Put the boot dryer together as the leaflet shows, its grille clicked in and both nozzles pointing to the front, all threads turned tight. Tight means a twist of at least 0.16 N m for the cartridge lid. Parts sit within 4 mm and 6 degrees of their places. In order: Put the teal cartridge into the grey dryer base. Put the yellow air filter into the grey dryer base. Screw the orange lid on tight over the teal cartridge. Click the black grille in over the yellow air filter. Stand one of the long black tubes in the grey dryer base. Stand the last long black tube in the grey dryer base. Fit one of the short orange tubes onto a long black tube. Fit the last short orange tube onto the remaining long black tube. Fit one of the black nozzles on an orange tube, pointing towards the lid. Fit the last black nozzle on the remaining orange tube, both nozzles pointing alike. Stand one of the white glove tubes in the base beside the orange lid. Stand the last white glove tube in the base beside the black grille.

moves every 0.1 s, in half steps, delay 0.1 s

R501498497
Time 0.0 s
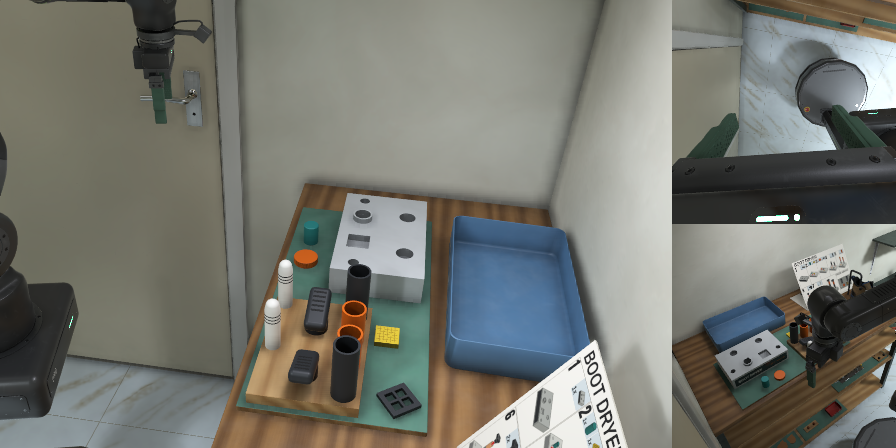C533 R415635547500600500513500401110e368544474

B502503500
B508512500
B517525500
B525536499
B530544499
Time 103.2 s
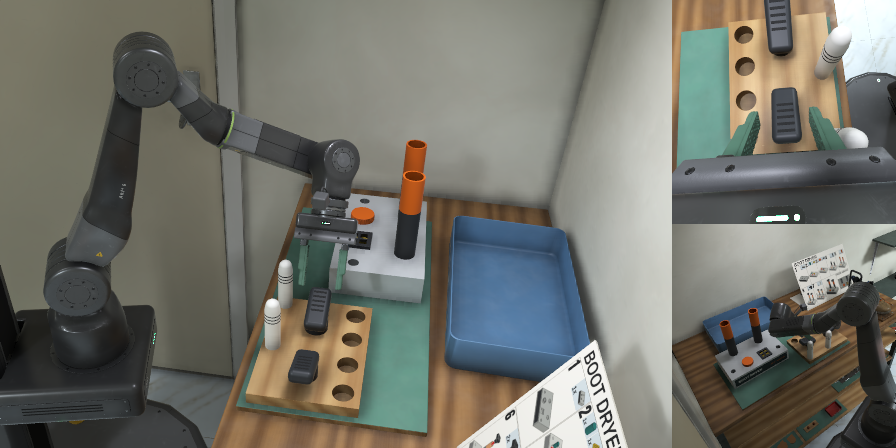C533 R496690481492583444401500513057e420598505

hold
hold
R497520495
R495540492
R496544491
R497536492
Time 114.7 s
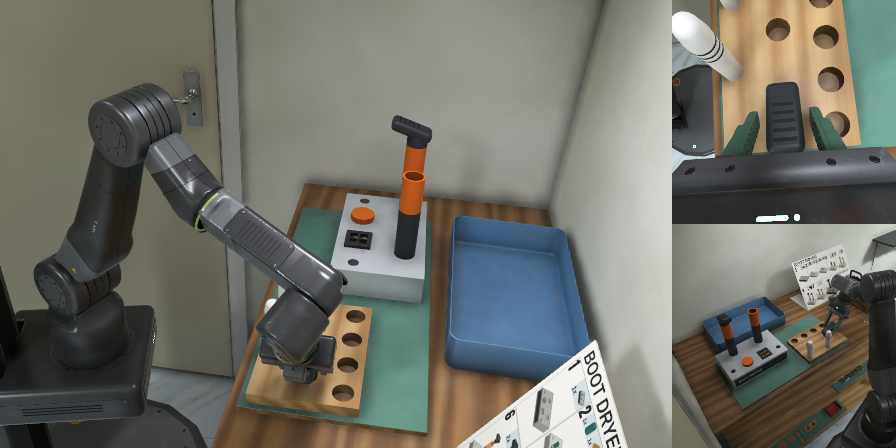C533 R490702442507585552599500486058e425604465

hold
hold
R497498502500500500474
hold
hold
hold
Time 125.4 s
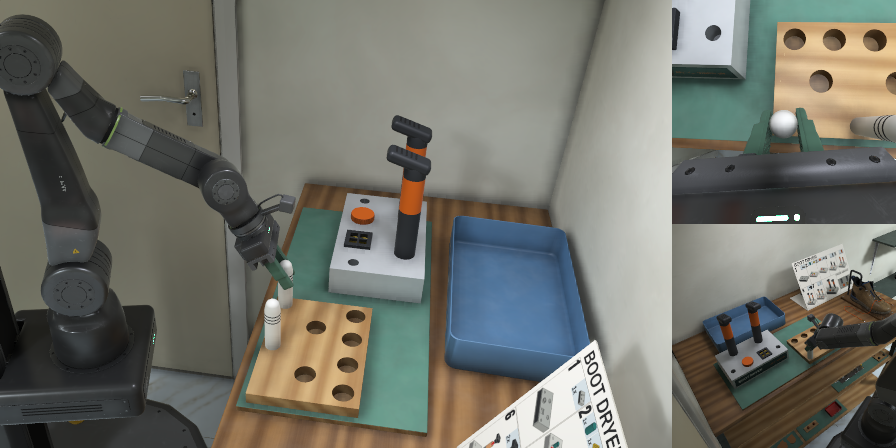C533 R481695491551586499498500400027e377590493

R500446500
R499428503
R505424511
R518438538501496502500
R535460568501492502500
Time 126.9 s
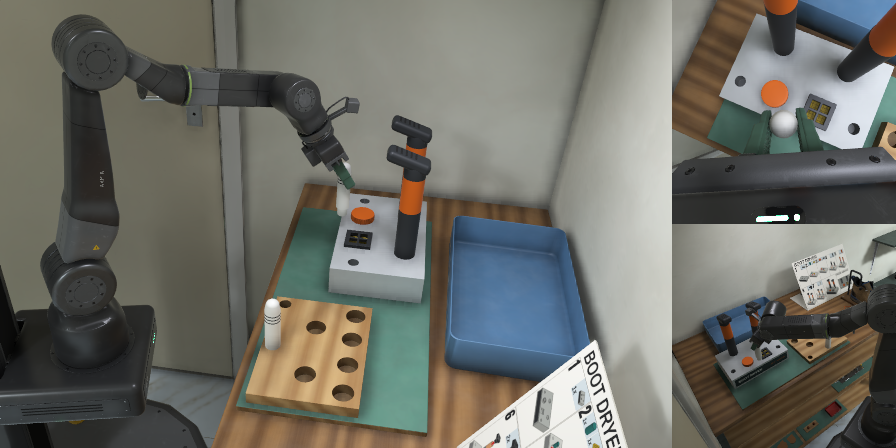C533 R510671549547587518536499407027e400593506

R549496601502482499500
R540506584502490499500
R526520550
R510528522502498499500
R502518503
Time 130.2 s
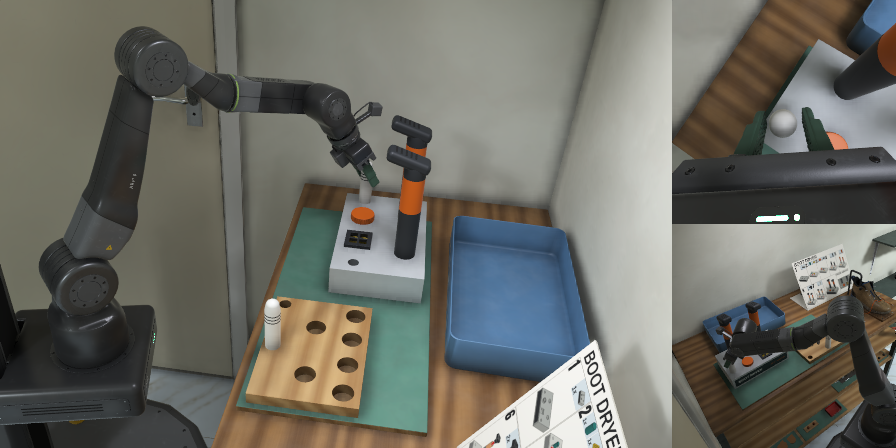C533 R522685574544586524549499413041e418601522

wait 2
R491474494
R482448488502502499500
R468422469502504499500
R457412449500508500503
R451422422498516501500
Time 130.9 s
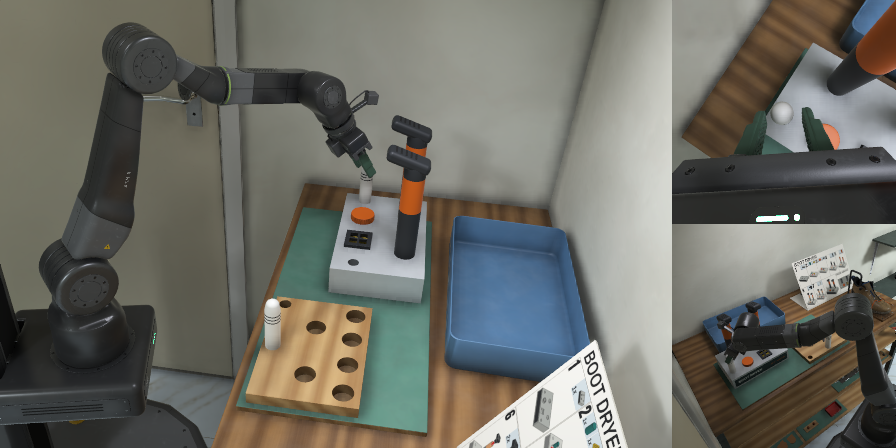C533 R518675571545586524548499412041e412598517

R449446400498522501500
R448472388499526503500
R450488382499528503500
R453502380498530501500
R453510380498530501500
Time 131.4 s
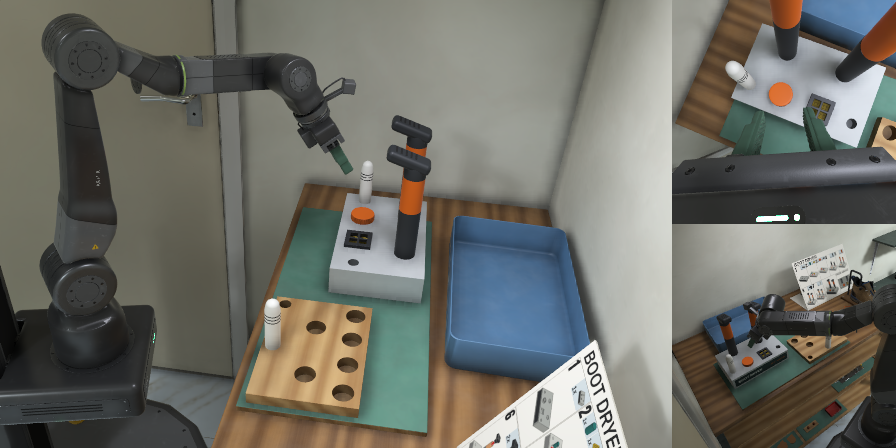C533 R505662545548587514529500404044e393591502

R453516380501530502500
R455520379499530503500
R455520379499530503500
R455520379499530503500
R455518379498530501500
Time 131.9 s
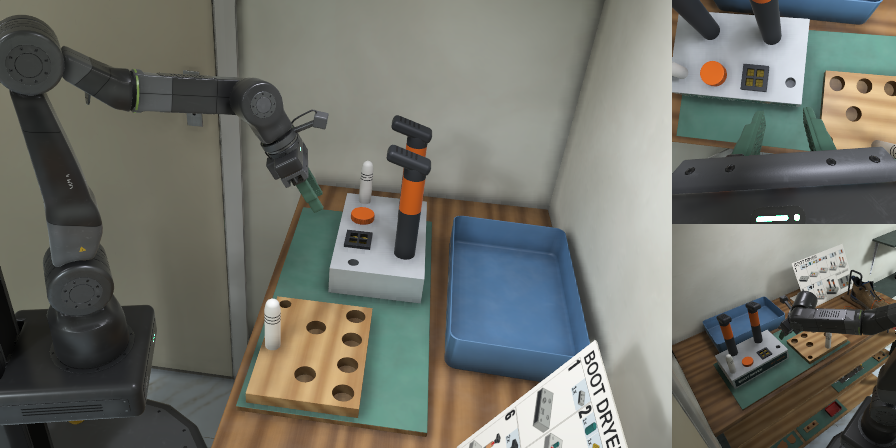C533 R492666512549587501502500400044e377590492

R456518381498528501500
R455518379499528503500
R456520381499526503500
R459524386498522501500
R463528395498514501500
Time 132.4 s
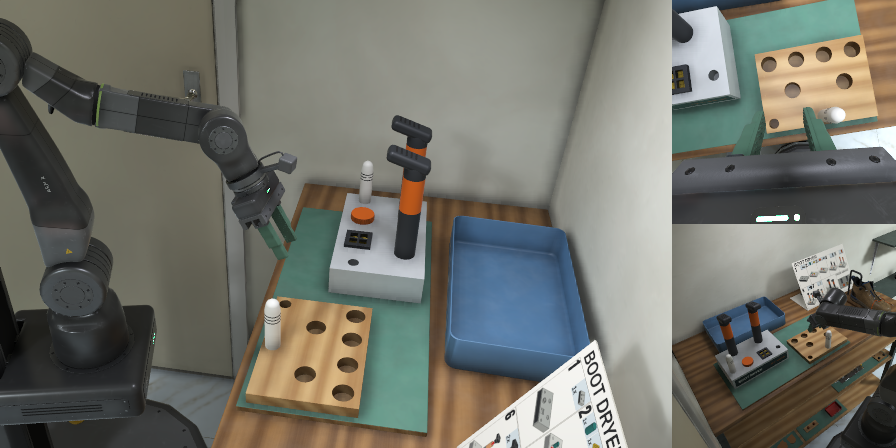C533 R479671480546588489476500403044e365591491

R475532425498508501500
R490532459
R499524484
hold
hold
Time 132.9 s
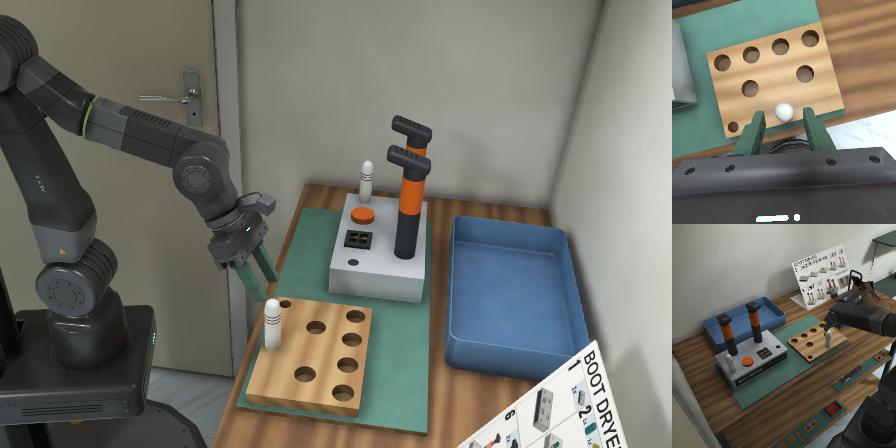C533 R474678463545588486470500405044e365591494

hold
hold
hold
R504502502
hold
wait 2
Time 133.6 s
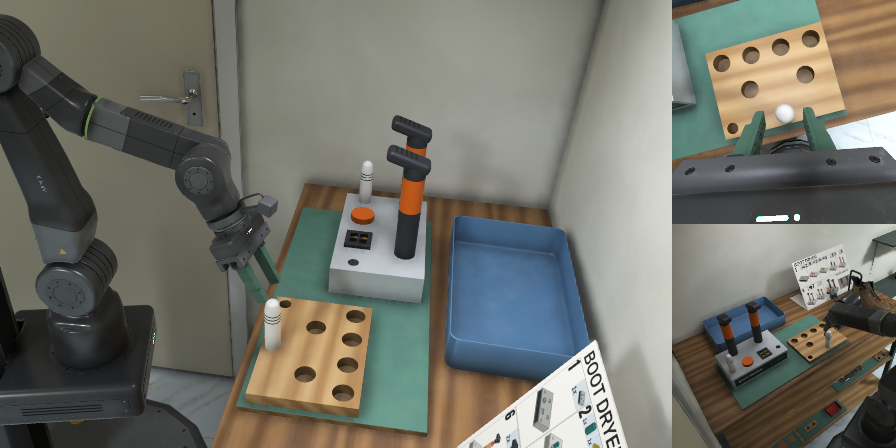C533 R474679463545588485469500405044e366591494

R504526499
R508554497
R509560496
R509550496502500499500
R508538497
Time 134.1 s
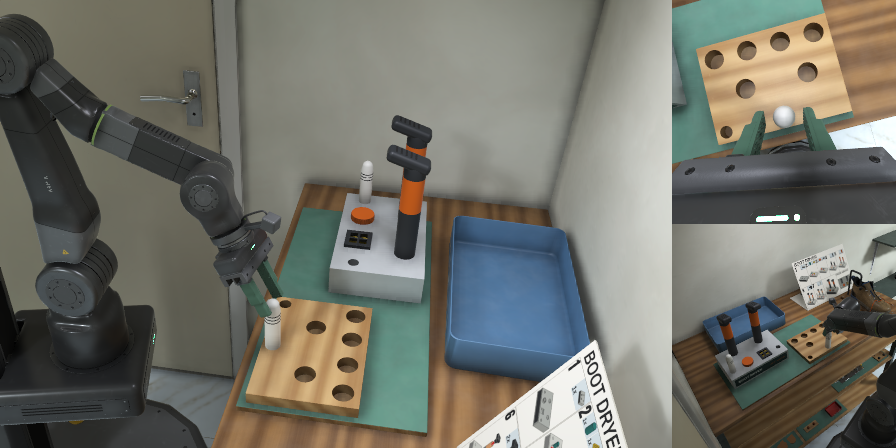C533 R476688463545588485469500405044e373590494

R504528499
R503516501
R500508500
R500504500
hold
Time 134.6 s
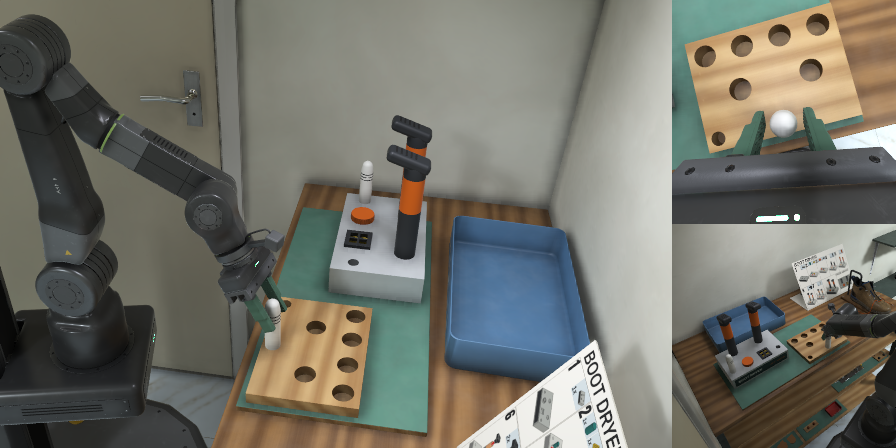C533 R477695462545588486469501405044e379590493

R500500500
R500500500500500500475
hold
hold
hold
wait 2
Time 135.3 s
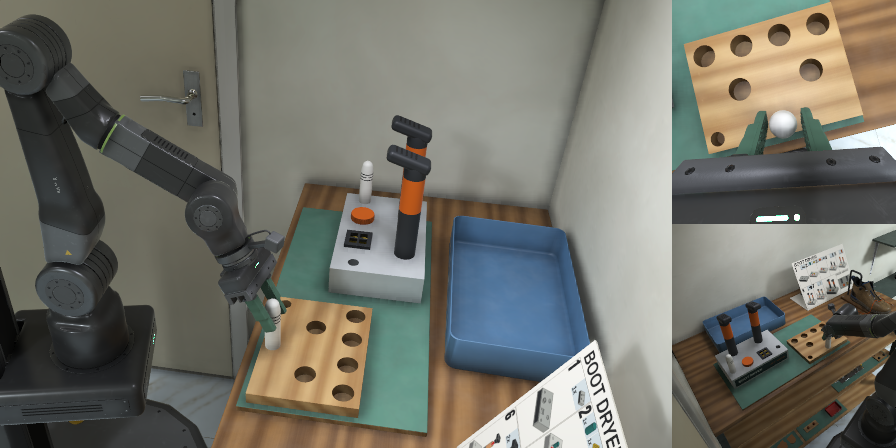C533 R477695462545588486469501405028e379590493

hold
hold
R498474501500500500490
R498448501
R501428502
R507422507
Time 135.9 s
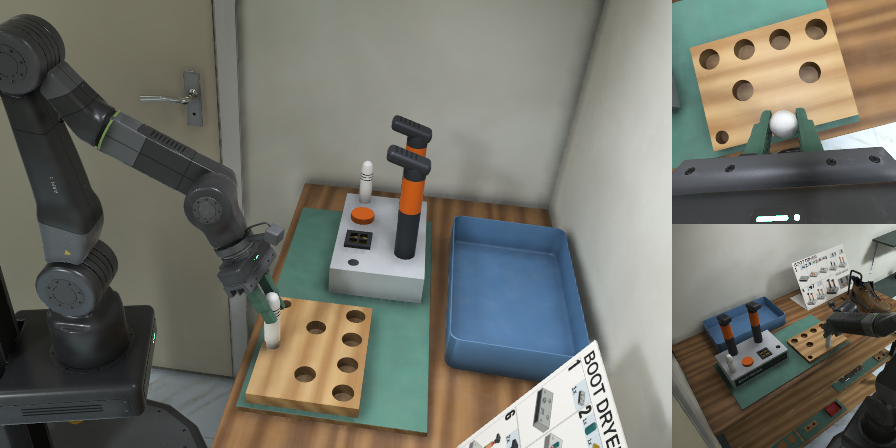C533 R477690462546588486469501405027e375590494

R524430532501494502500
R544446560500486500500
R562462584500478500500
R571470597500472500500
R575478604500470500500
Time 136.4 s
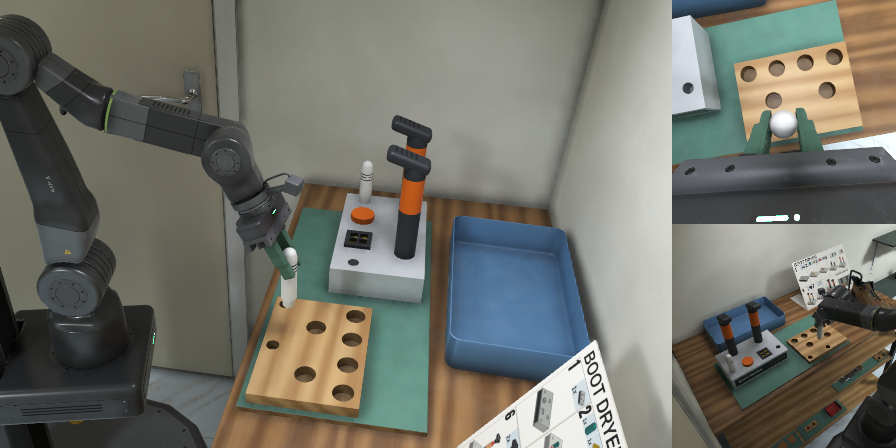C533 R486673474546588490478500402027e373590493

R575482604502468499500
R575486604502468499500
R574492602502470499500
R567502592502476499500
R555514574502484499500
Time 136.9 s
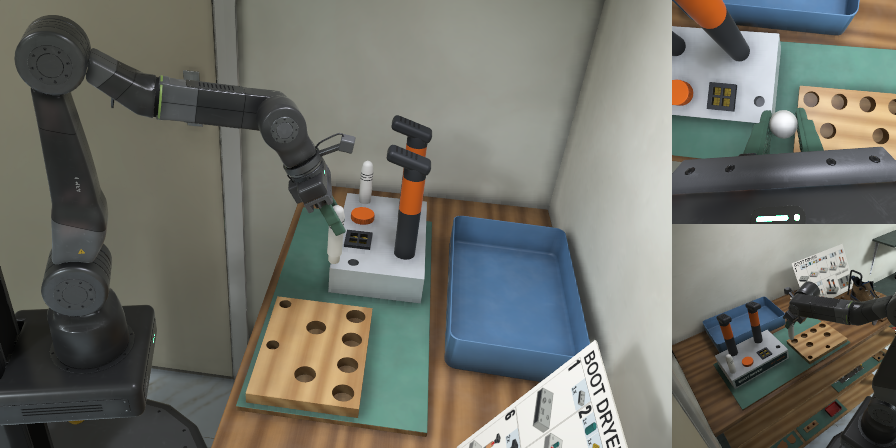C533 R506668502547588503507500400027e390590496

R532526546
R513532520501496497500
R502522503
hold
hold
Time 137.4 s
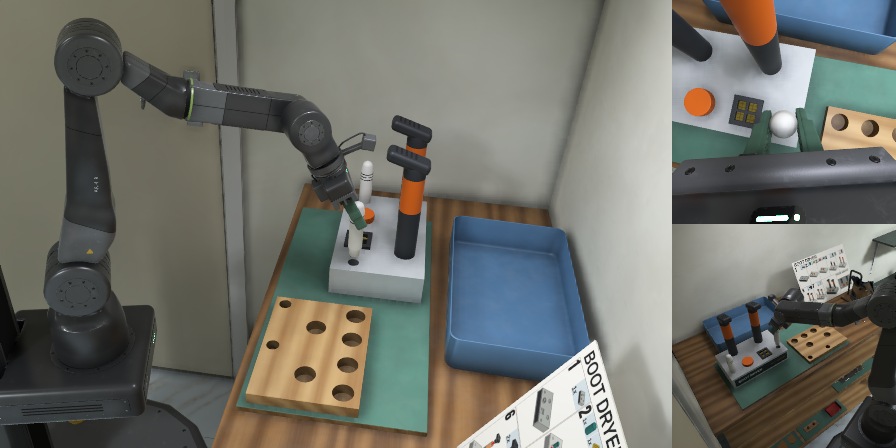C533 R514674513547588507515500401027e400592499

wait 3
R497498499
hold
R497498499
hold
hold
R499510498
R497522499500502500500
R498524501
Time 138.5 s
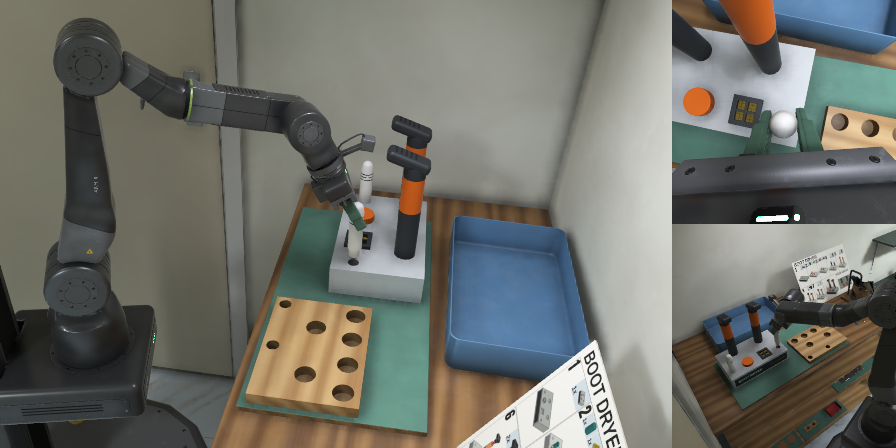C533 R514675513547588507515500401027e400592499

R500518500
R499518498
R497518499
R499518498
R499516498
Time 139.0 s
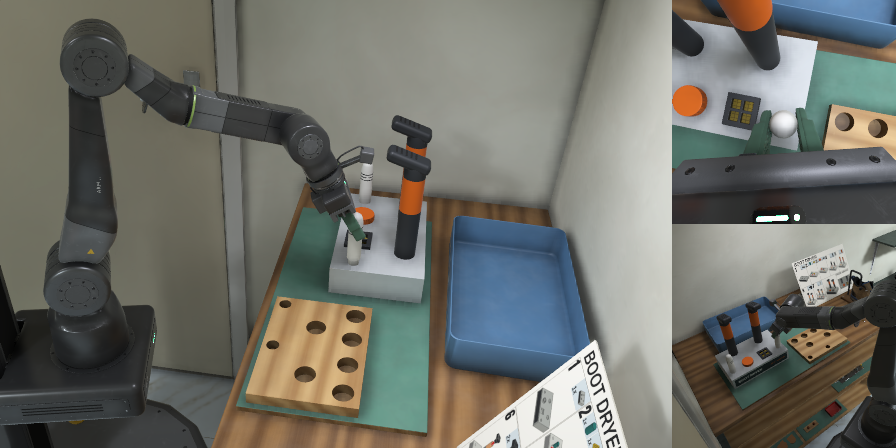C533 R514681513547588507514501401027e402592500

R499512498
R497508499
R497504499
hold
hold
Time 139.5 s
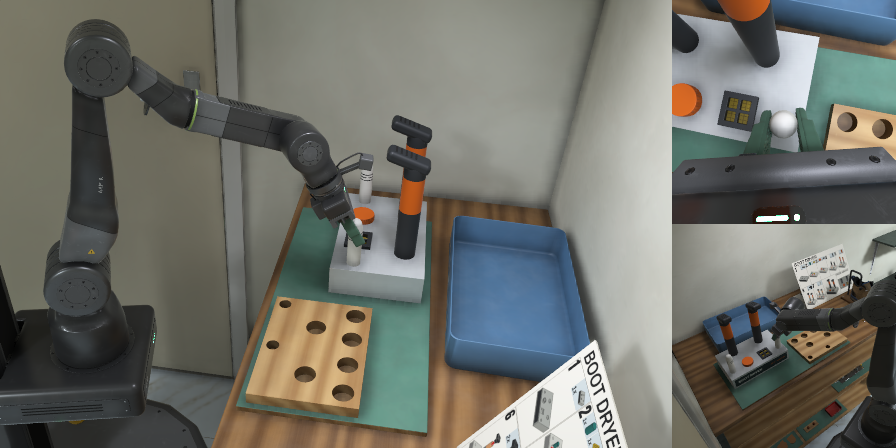C533 R514684513548588507514500401027e403593500

R499498498500500500500
hold
hold
hold
R500500500500500500514
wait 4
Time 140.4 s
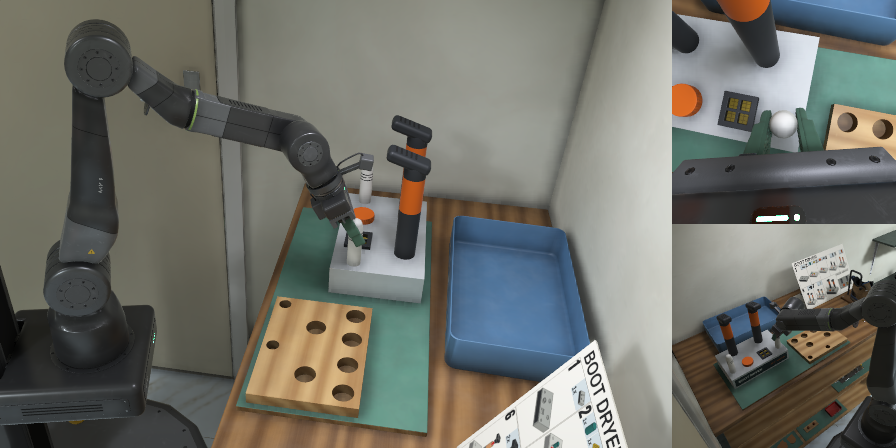C533 R514684513547588507514501401027e403593500

R497498499
hold
hold
hold
hold
R492478498498500501500
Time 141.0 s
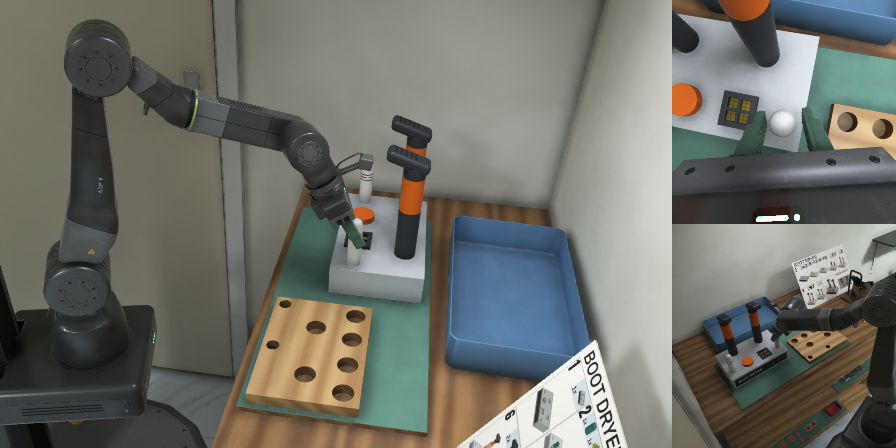C533 R514684513548588507514501401041e403593500

R481456496
R457440492
R431438490500500500539
R410440487
R402448485
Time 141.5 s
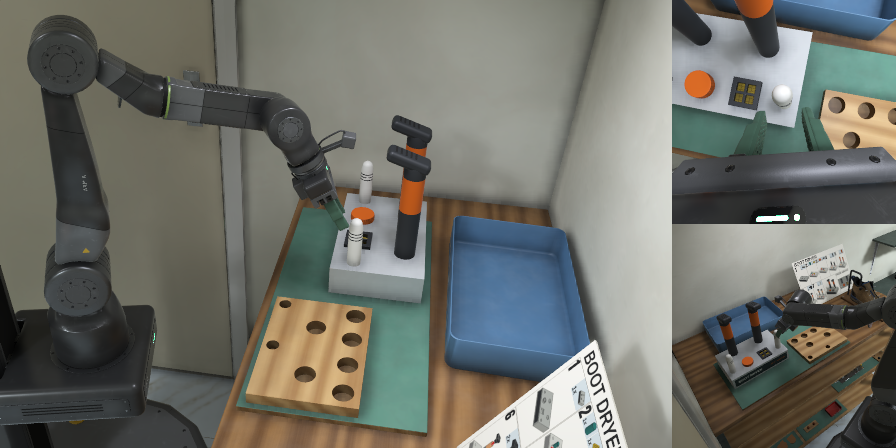C533 R503671511547588507514500401041e391591497

R420460488499500503500
R450472492
R479488497
R494496499
hold
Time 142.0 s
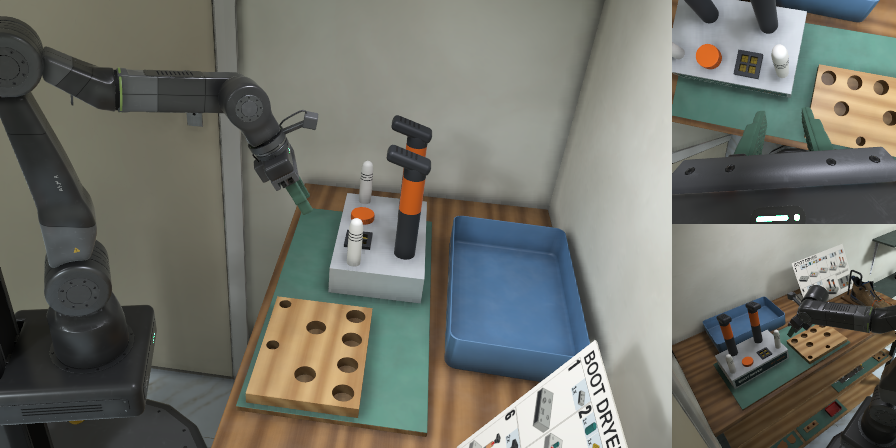C533 R488663509546588506514500401047e372590491

hold
hold
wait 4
R501500502
hold
R500500500
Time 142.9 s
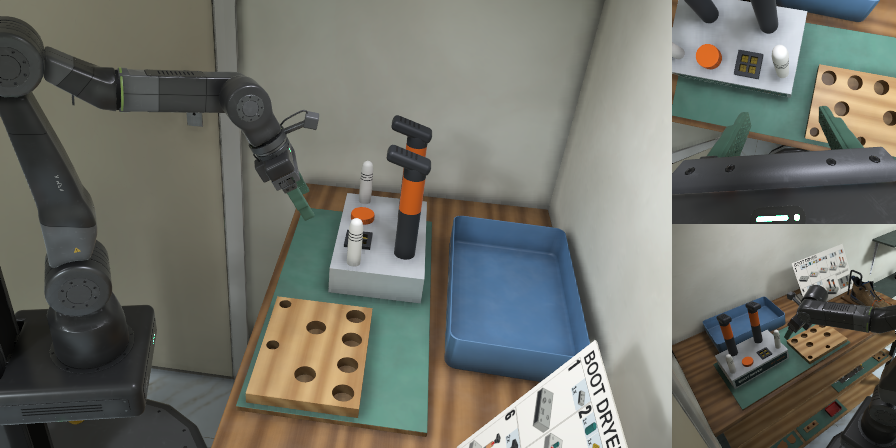C533 R488663509546588506514500401080e372590491

hold
hold
hold
hold
hold
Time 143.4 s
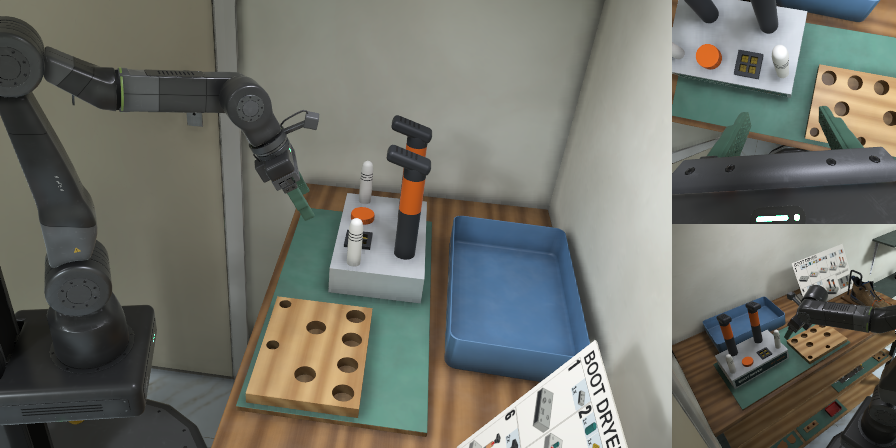C533 R488663509546588506514500401080e372590491

hold
hold
hold
hold
hold
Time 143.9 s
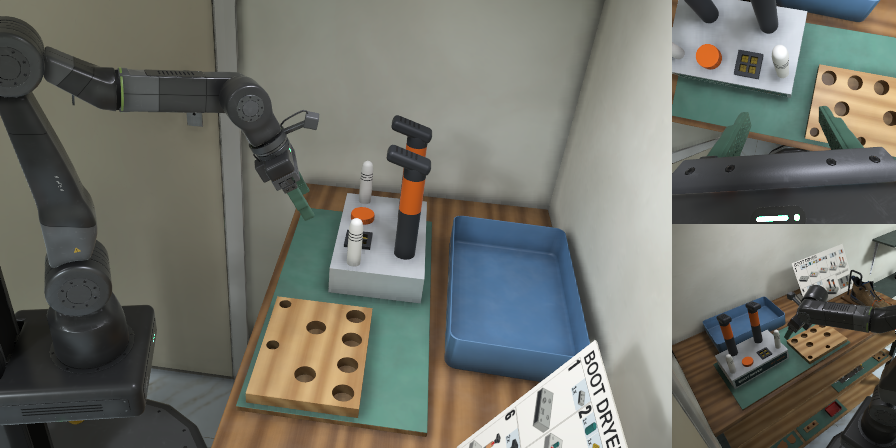C533 R488663509546588506514500401080e372590491

done
